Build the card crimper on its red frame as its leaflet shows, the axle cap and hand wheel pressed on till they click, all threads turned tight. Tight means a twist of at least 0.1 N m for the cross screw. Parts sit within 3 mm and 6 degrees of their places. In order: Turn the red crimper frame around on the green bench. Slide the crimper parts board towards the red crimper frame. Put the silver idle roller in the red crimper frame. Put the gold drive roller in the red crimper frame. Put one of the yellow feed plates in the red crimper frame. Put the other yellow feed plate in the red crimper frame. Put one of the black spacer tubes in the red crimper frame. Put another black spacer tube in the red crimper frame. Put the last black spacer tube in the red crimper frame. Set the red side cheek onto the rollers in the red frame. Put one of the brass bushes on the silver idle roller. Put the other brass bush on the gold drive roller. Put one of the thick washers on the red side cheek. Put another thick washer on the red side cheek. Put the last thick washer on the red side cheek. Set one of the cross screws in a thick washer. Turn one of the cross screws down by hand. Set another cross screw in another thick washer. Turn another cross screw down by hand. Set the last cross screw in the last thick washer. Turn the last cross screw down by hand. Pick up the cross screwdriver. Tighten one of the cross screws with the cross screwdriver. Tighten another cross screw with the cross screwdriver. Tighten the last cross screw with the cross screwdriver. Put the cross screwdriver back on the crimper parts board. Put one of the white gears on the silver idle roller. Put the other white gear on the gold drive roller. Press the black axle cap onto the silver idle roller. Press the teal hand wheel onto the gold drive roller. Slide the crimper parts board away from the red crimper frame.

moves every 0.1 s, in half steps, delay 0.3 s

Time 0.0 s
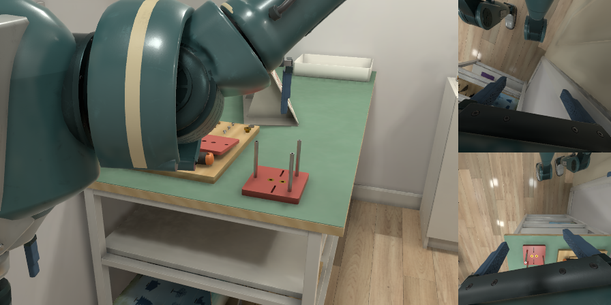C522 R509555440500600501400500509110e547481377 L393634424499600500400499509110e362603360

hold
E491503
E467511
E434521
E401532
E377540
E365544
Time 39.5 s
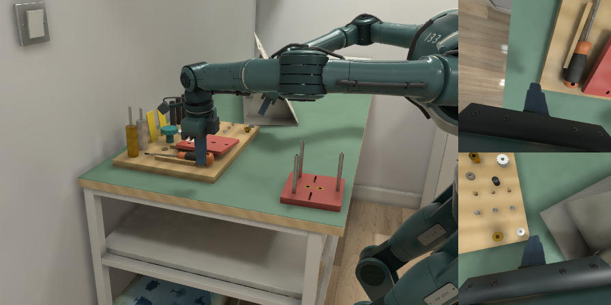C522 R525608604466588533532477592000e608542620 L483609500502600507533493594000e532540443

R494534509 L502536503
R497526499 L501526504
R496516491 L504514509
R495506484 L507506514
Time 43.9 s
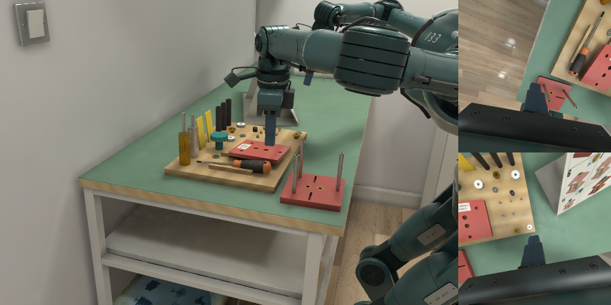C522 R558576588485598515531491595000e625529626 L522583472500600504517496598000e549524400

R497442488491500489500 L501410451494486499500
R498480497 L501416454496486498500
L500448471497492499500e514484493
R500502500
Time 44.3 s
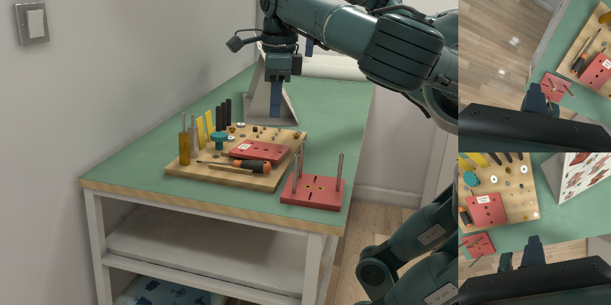C522 R558554583498600501531500595000e618521622 L522563461500600502507498600000e555521394

L500500500
hold
B500500501
B500502508
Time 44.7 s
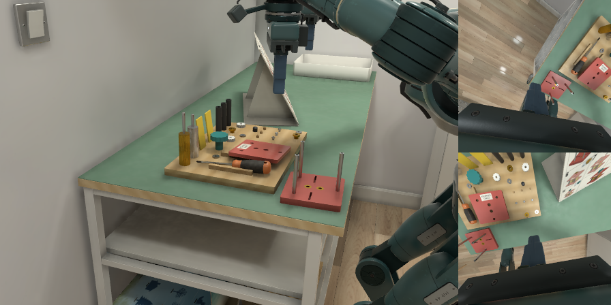C522 R557552582500600500531500595000e617520621 L523551454500600500500500600000e558518392

B501504521
B502506536
B502508549
B502510560
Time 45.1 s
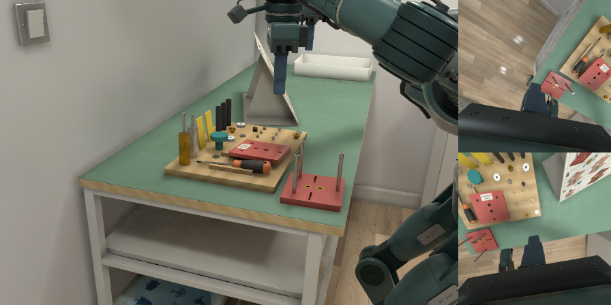C522 R557552582500600500530500595000e616520621 L523551453500600500499500600000e559518391

B502512567
B502513571
B502513571
B502512568
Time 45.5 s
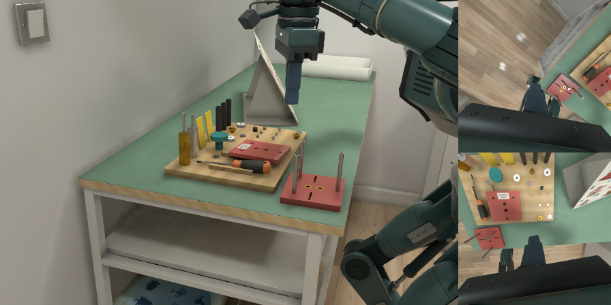C522 R543552566500600500517500599000e597520613 L528552435500600500486500599000e572518378

B502510561
B502508551
B502507540
B501504525
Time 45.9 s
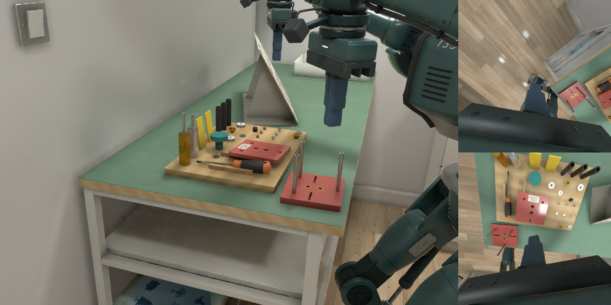C522 R528552539500600500495500600000e570520596 L541552407500600500465500594000e596518361

B500502510
hold
hold
hold
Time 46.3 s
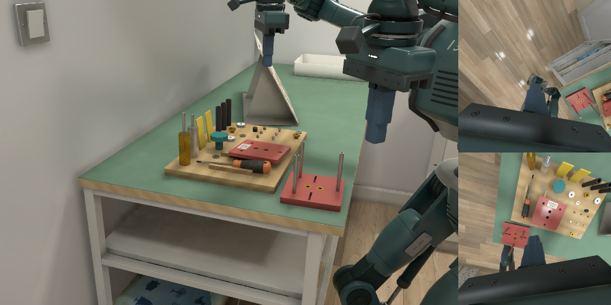C522 R522552521500600500483500599000e556520584 L551552392500600500454500589000e612518354

hold
hold
R463524512500500500540
R426548523500500500540
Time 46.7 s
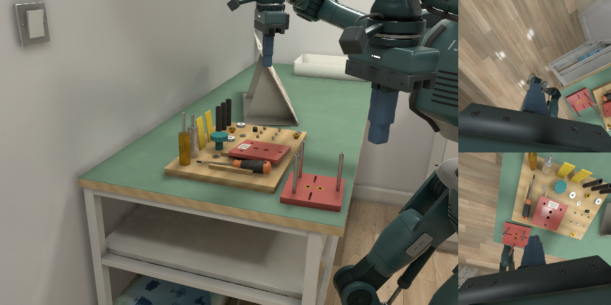C522 R522552522500600500483500598000e557520584 L551552392500600500453500589000e612518354

R412560526500502500539
R412558526
R414556526
R412556526500500500500
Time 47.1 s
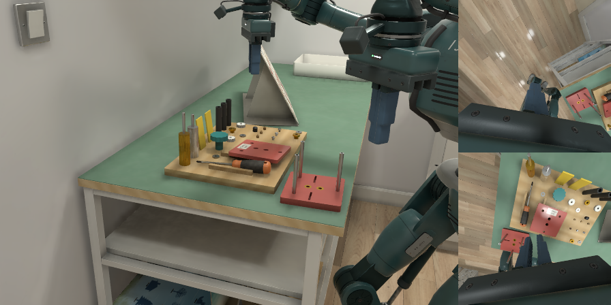C522 R512558525500600500483500599016e555523583 L551552392500600500453500588000e612518354

R412558526
R412560526
R416560524
R424564521500502502500
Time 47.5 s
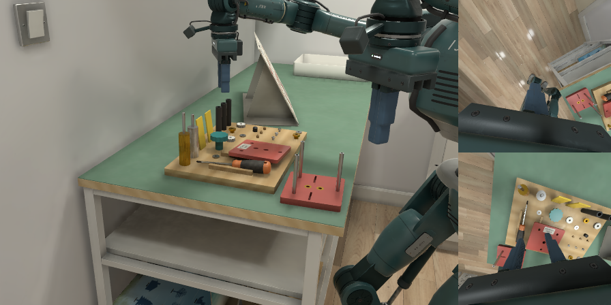C522 R493571531501600500484500599041e550528578 L551552392500600500453500588000e612518354

R449572515
R475572508
R490550503
R496524498
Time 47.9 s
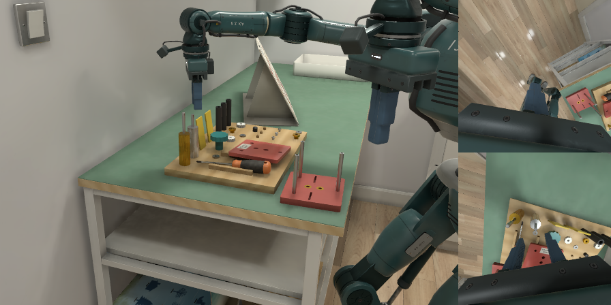C522 R476584536501600500485500599041e544534568 L551552392500600500453500588000e612518354

hold
hold
hold
hold
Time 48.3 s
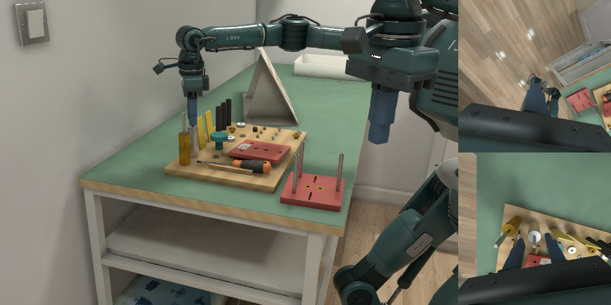C522 R474593536500600500485500599041e543539566 L551552392500600500453500588000e612518354

hold
R502528500
R502554500
R502548500
R500522500
hold
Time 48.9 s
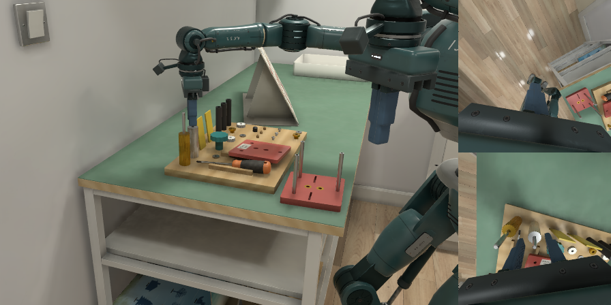C522 R474595536500600500485500599041e543540566 L551552392500600500453500588000e612518354

hold
R500500500500500500479
hold
hold
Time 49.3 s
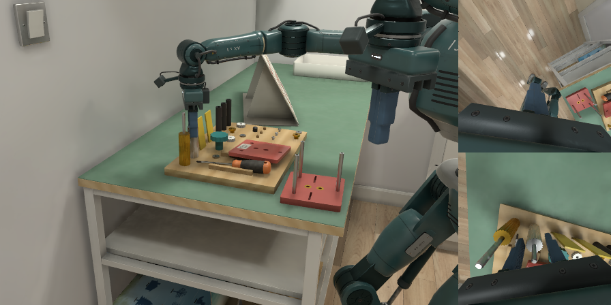C522 R475602536500600500485500599041e543543566 L551552392500600500453500588000e612518354

hold
hold
hold
R500484500500500500490
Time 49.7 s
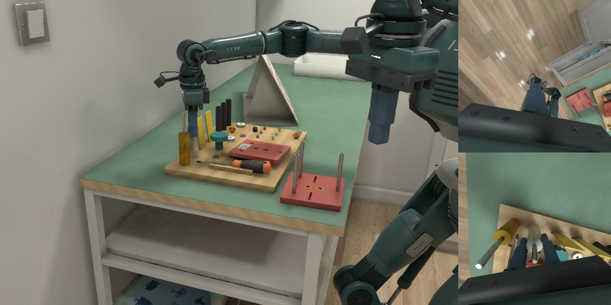C522 R475602536500600500485500599028e543543566 L551552392500600500453500588000e612518354

R504466498
R525450486500504500500
R550446473500508500500e517466535
R571452461500512500500
R586464454500514500500
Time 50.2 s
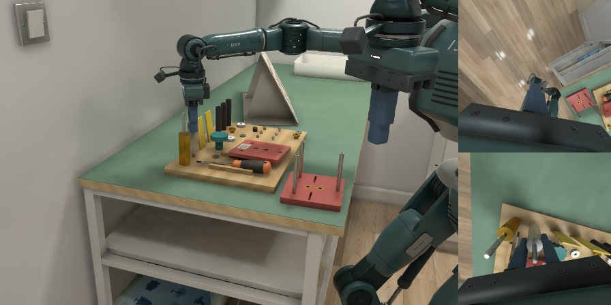C522 R475597536500600500485500599028e543541567 L551552392500600500453500588000e612518354

R590468451500514500500
R590468451500514498500
R590468451500514498500
R592468451500514498500
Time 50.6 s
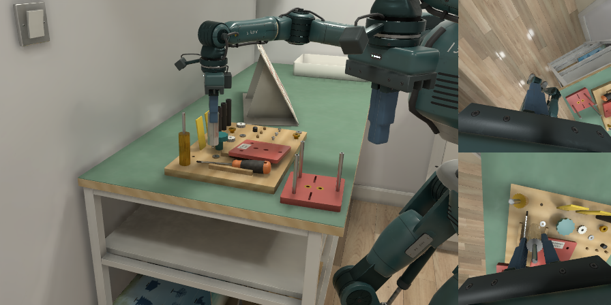C522 R491588527499600500494500600028e547536575 L551551392500600500453500588000e612519354

R592468451500516498500
R592468449500516500500
R590468449500514500500
R590468449498514498500
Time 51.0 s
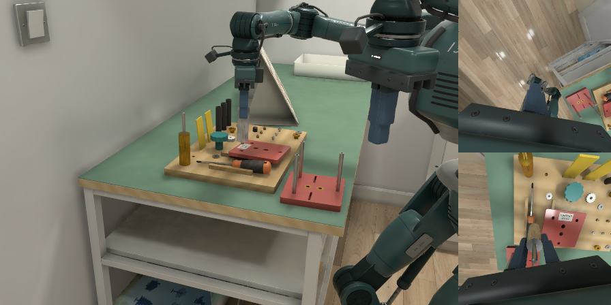C522 R511582516499600500505500600028e550532579 L551552392500600500453500588000e612519354

R592470451498516498500
R590478451500516500500
R582508454500514500500e485484469
R573544459500510498500e481502468
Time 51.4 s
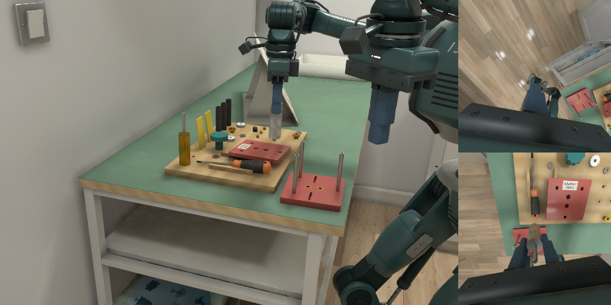C522 R530575506499600500516500599028e550528578 L551552392500600500453500588000e612519354

R561572466500508498500e479520470
R552586473500508498500e479534472
R538586478500506500500e481536474
R529578483498504500500
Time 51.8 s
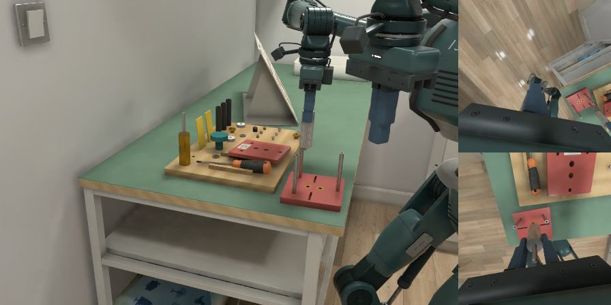C522 R547580496499600500525500597028e547526572 L551552392500600500453500589000e612518354

R517552490
R506522497
hold
hold
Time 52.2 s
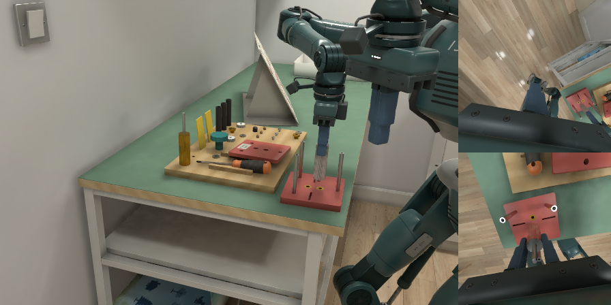C522 R555598492500600500529500596028e543533566 L551552392500600500453500588000e612518354

hold
R500500502
R502504502
R502508500
R502508500
R500508500
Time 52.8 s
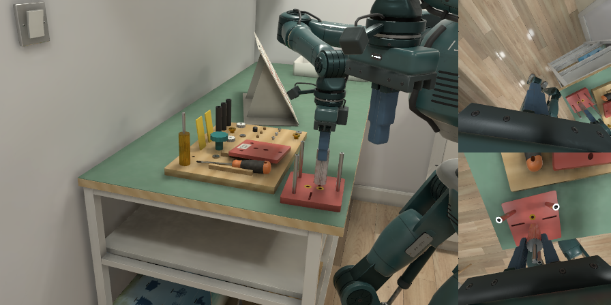C522 R555599492500600500529501596028e543535565 L551552392500600500453500588000e612518354

R500508500
R500510500
R500510500
R500506500
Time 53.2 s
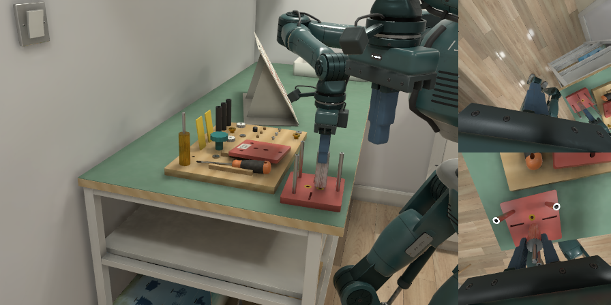C522 R555601492500600500529501596028e543536565 L551552392500600500453500588000e612518354

hold
hold
R500502500500500500513
hold
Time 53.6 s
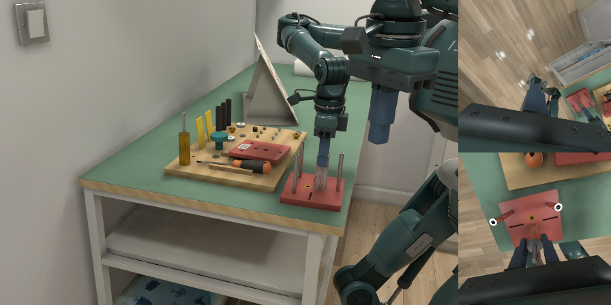C522 R555603492500600500529500596028e543537565 L551552392500600500453500588000e612518354

hold
hold
R500484500
R500456500
R500434500
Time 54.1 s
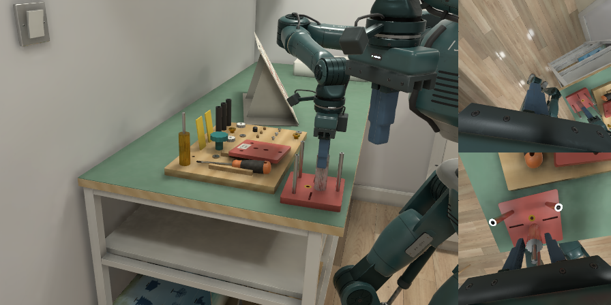C522 R555603492500600500529500596041e543538565 L551552392500600500453500588000e612518354

R500430500
R482438506
R453450516
R426466527
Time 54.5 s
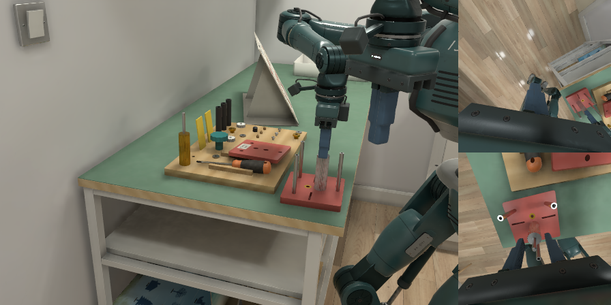C522 R555595492500600499529501596041e543533566 L551552392500600500453500588000e612518354

R407482533e515496531
R397490536
R395492538
R395494538
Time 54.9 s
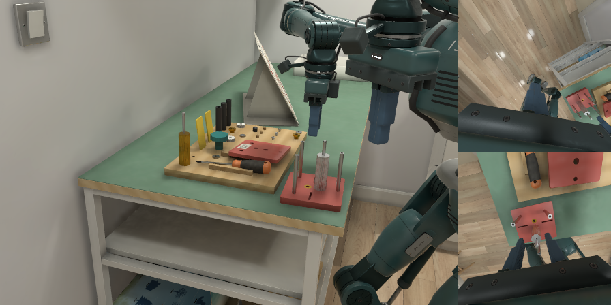C522 R546584495500600499529501596041e546529570 L551552392500600500453500588000e612518354

R395494538
R397494536
R395494536502498502500
R395494536
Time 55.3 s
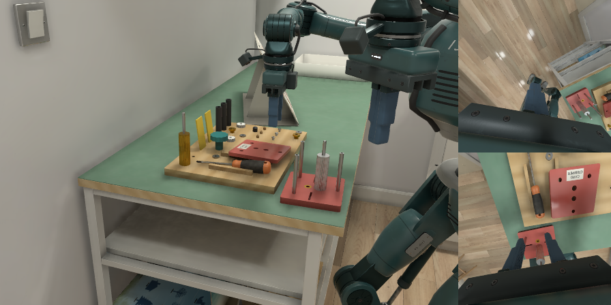C522 R524582503500600499529501596041e548530574 L551552392500600500453500588000e612518354

R395494536
R395492536
R395492536
R401504533500498502500
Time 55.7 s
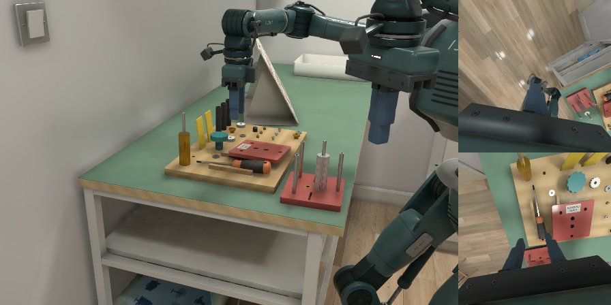C522 R501580512500600500528500596041e546531571 L551552392500600500453500588000e612518354

R410520530
R432542522500500502500
R465568509
R488570501
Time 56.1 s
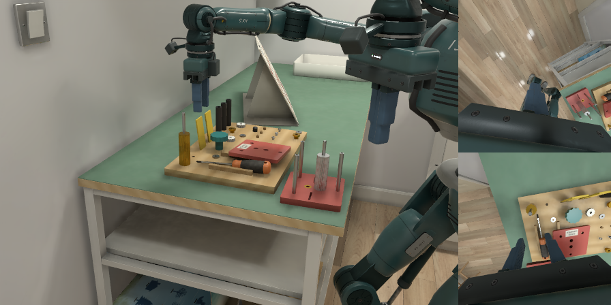C522 R479579520501600499528500596041e542532560 L551552392500600500453500588000e612518354

R498544498
R500518498
hold
hold
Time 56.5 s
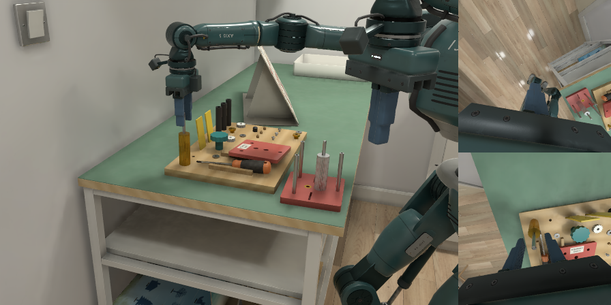C522 R470591523500600499528501596041e539538552 L551552392500600500453500588000e612518354

hold
R500528500
R498552500
R498546500
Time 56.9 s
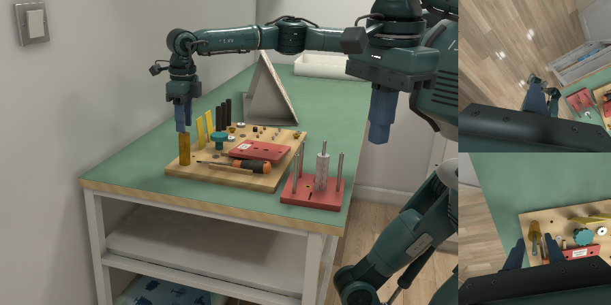C522 R470593523500600500528501596041e539539553 L551552392500600500453500588000e612518354

R500522498
hold
hold
hold
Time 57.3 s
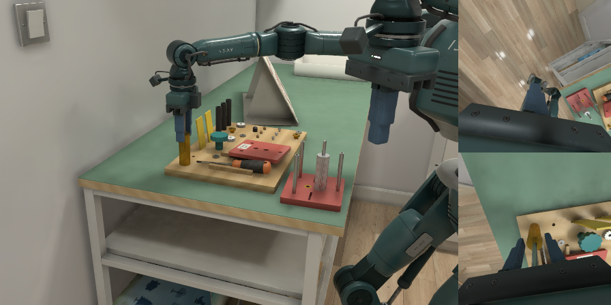C522 R470601523500600500528500596041e539542552 L551552392500600500453500588000e612518354

R500500500500500500479
hold
hold
hold
hold
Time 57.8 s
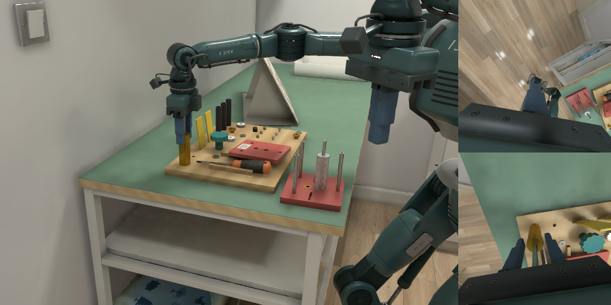C522 R470602523500600500528500596039e539543552 L551552392500600500453500588000e612518354

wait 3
R500484500
R504466500
R521448492
R545440484
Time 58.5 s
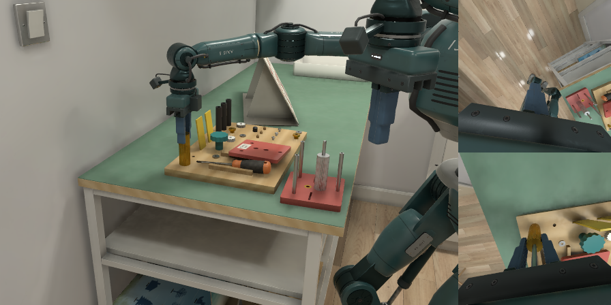C522 R470602523500600500528500596028e539543552 L551552392500600500453500588000e612518354

R570446475e518464559
R588458470e522470560
R595464465e521476550
R597464465e520482542
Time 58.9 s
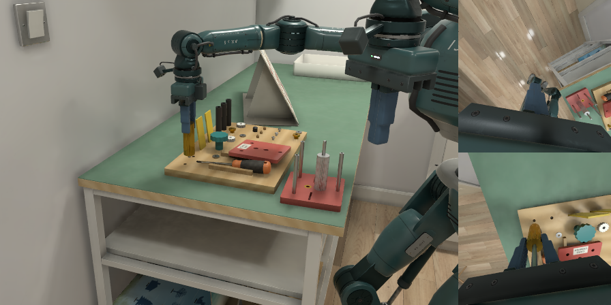C522 R475592521499600500528501596028e540538558 L551552392500600500453500588000e612518354

R597464465500502498500e517478531
R597464465
R597464465
R595464465
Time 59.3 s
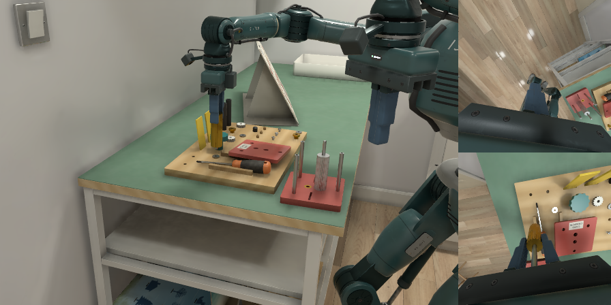C522 R494584514499600500528501596028e545532569 L551552392500600500453500588000e612518354

R595466465
R595466465500502498500
R595464463
R595468463
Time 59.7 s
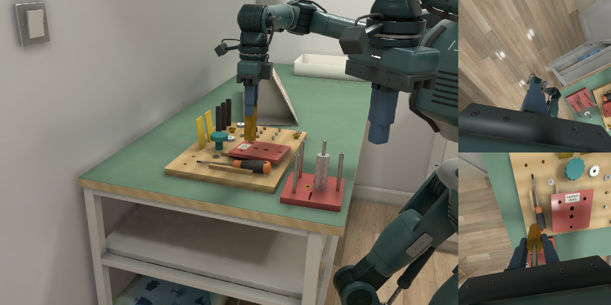C522 R515577506499600500528501596028e548528573 L551552392500600500453500588000e612518354

R591488467
R580514470
R548546481
R519572492e491524495
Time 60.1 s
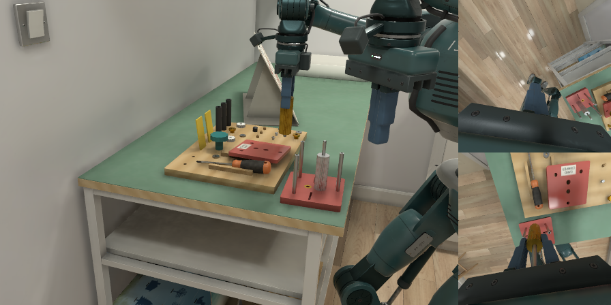C522 R535569498499600500529500596028e548523572 L551552392500600500453500588000e612518354

R506584497
R502582498
R502580500
R502574500
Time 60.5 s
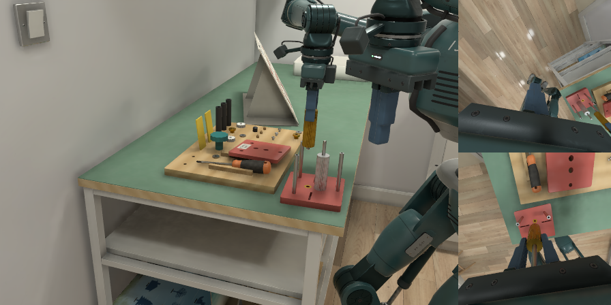C522 R546579494500600500529500596028e546525569 L551552392500600500453500588000e612518354

R500550500
R500522500
R500506500
R500500500
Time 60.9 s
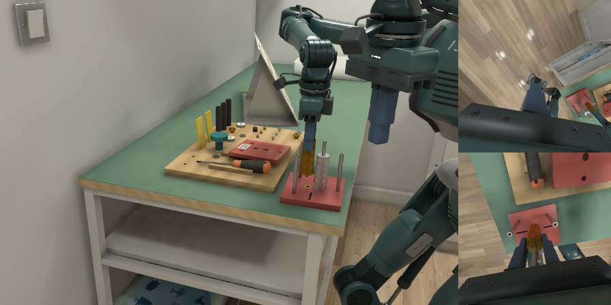C522 R547596494500600500529500596028e544534569 L551552392500600500453500588000e612518354

hold
hold
hold
hold
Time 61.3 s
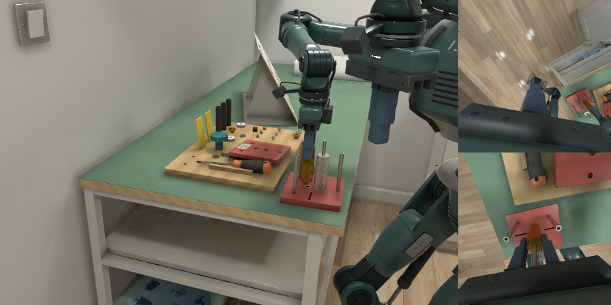C522 R547599494500600500529500596028e544536568 L551552392500600500453500588000e612518354

R502500500
R506502499
R506502497
R506502497
R504506500
R502508500
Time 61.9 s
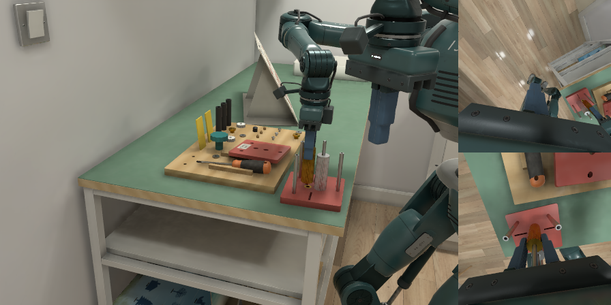C522 R547600494500600500529500596028e544536568 L551552392500600500453500588000e612518354

R500508500
R500508500
R500510500
R500508500
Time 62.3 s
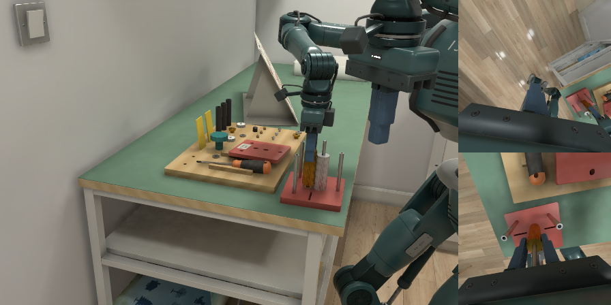C522 R548601494500600500529500596028e544536568 L551552392500600500453500588000e612518354

R500504500
hold
hold
R500502500500500500513
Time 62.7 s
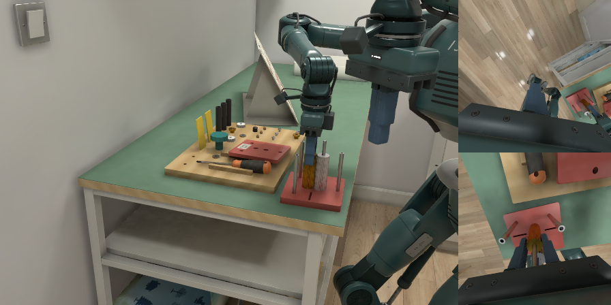C522 R548603494500600500529500596028e544538568 L551552392500600500453500588000e612518354

hold
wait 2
R500478500
R500440500
R500412500e507452507
